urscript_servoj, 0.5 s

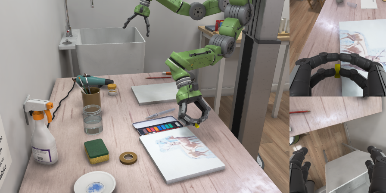R joints 0 -16 78 59 139 130 139, 559 -171 244, 31 10 -95, 95 -8 30, 126, tips 18 -74 147, 18 74 147, -18 74 147, -18 -74 147. L joints 44 -7 36 66 110 97 -53, 296 629 65, -29 62 -73, 94 34 -9, 0, tips 18 8 130, 18 -5 130, -18 -12 131, -18 11 131. Torso joints 723. Base. Camera 474 1520 592, 2 -91 -42, -100 -2 0
servoj([-0.0033, -0.2735, 1.3652, 1.0338, 2.4220, 2.2677, 2.4262]) # right
rq_move(0) # right
set_thumb([0.018, -0.074, 0.147]) # right
set_index([0.018, 0.074, 0.147]) # right
set_middle([-0.018, 0.074, 0.147]) # right
set_ring([-0.018, -0.074, 0.147]) # right
servoj([0.7632, -0.1207, 0.6212, 1.1454, 1.9114, 1.6897, -0.9293]) # left
rq_move(255) # left
set_thumb([0.018, 0.008, 0.130]) # left
set_index([0.018, -0.005, 0.130]) # left
set_middle([-0.018, -0.012, 0.131]) # left
set_ring([-0.018, 0.011, 0.131]) # left
set_torso([0.723])
set_base([0.000, 0.000, 0.0000])

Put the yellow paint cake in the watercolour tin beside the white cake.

servoj([-0.0028, -0.2757, 1.3665, 1.0355, 2.4224, 2.2685, 2.4254]) # right
servoj([0.5098, 0.0153, 0.5673, 0.9768, 1.7445, 1.9351, -0.7664]) # left
set_index([0.018, -0.002, 0.128]) # left
set_middle([-0.018, -0.007, 0.129]) # left
set_ring([-0.018, 0.006, 0.129]) # left
